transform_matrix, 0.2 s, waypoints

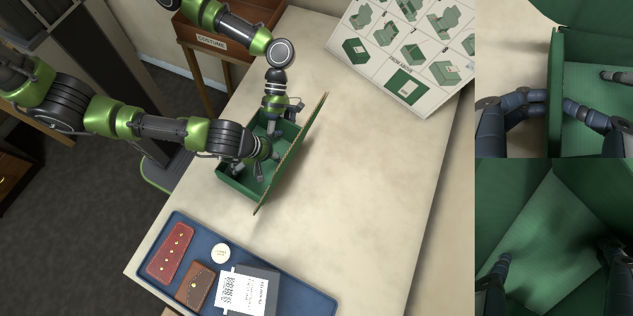R 511 -50 16, 1 -2 -100, -76 -65 1, 126, tips 0 -75 145, 12 74 146, -12 74 147. L 536 96 18, 38 -15 -91, -13 -99 11, 17, tips 0 17 127, 12 -16 128, -12 -16 129. Base. Camera 628 -262 706, -25 28 -93, 87 48 -9
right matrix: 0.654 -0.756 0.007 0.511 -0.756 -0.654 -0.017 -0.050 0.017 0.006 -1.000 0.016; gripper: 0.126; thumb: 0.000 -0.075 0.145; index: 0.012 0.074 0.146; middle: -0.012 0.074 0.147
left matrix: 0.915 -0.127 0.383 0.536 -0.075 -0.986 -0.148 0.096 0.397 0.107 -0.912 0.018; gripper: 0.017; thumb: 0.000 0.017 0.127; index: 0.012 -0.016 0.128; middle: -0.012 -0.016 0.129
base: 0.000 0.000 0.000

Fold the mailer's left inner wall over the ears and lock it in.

right matrix: 0.654 -0.756 0.022 0.508 -0.757 -0.654 -0.001 -0.049 0.015 -0.016 -1.000 0.003; gripper: 0.117; thumb: 0.000 -0.073 0.146; index: 0.012 0.071 0.147; middle: -0.012 0.053 0.152
left matrix: 0.910 -0.138 0.391 0.538 -0.072 -0.981 -0.177 0.096 0.408 0.133 -0.903 0.016; gripper: 0.002; thumb: 0.000 0.006 0.122; index: 0.012 -0.004 0.122; middle: -0.012 -0.003 0.121
